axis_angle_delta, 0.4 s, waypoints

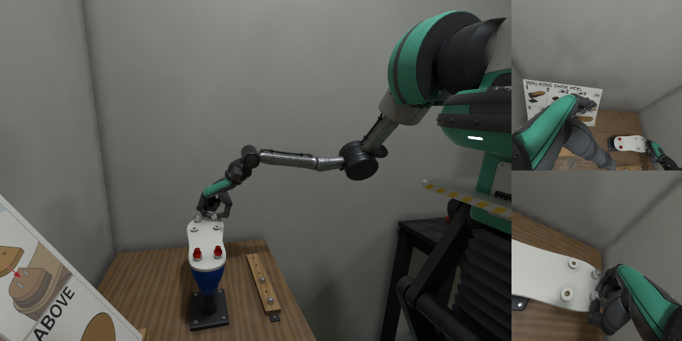R 471 -442 168, -1 0 -100, 94 -35 -1, 6, tips 17 32 106, 18 62 108, 7 44 74, -10 40 66, -21 39 59. L 498 31 646, -4 -73 -68, -93 -22 29, 96, tips 15 12 123, 21 -106 124, 4 -106 125, -13 -107 122, -28 -104 102. Base. Camera 514 262 494, -23 -94 -24, -97 23 2

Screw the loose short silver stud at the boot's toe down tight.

right position: -0.2 0.0 -0.1; rotation: 0.00 0.00 -1.00 30.3; gripper: 0.0; thumb: 0.1 0.5 -0.3; index: 0.2 -0.8 -0.4; middle: 0.0 0.0 -0.3; ring: 0.0 0.0 -0.3; little: 0.1 0.0 -0.3
left position: 0.0 0.0 0.0
